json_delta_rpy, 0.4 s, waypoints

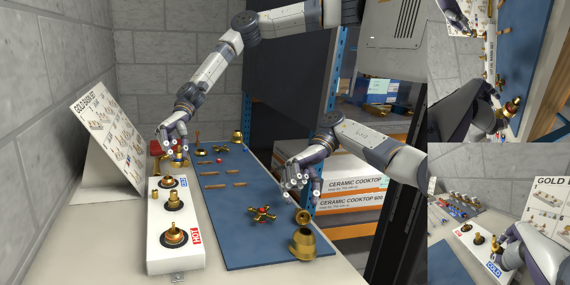R 629 -107 122, -15 63 -76, 92 37 13, 6, tips 16 31 124, 16 61 126, 7 45 63, -10 43 56, -22 42 51. L 347 69 59, 18 70 -69, -97 25 0, 28, tips 15 -17 124, 15 -76 125, 6 -44 75, -10 -40 66, -22 -39 59. Base. Camera 680 586 416, -20 -92 -35, -98 21 2

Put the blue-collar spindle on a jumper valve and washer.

{"right": {"position": {"x": 29.4, "y": 2.9, "z": -3.2}, "rotation": {"roll": 7.3, "pitch": 10.1, "yaw": -5.2}, "grip": 0.00, "thumb": {"thumb_x": 1.9, "thumb_y": 18.2, "thumb_z": -6.1}, "index": {"index_x": 2.6, "index_y": -18.3, "index_z": -6.6}, "middle": {"middle_x": 0.0, "middle_y": -0.5, "middle_z": 0.2}, "ring": {"ring_x": -0.3, "ring_y": -0.6, "ring_z": 0.1}, "little": {"little_x": 0.4, "little_y": 0.0, "little_z": 0.1}}, "left": {"position": {"x": 0.1, "y": 0.2, "z": -0.1}, "grip": 0.28, "thumb": {"thumb_x": -0.7, "thumb_y": -0.3, "thumb_z": -0.2}, "middle": {"middle_x": 0.2, "middle_y": 0.0, "middle_z": -0.1}, "ring": {"ring_x": -0.1, "ring_y": 0.0, "ring_z": 0.1}, "little": {"little_x": 0.2, "little_y": 0.0, "little_z": -0.2}}, "base": {"forward": 0.1, "left": 0.0, "turn_left": 0.0}}
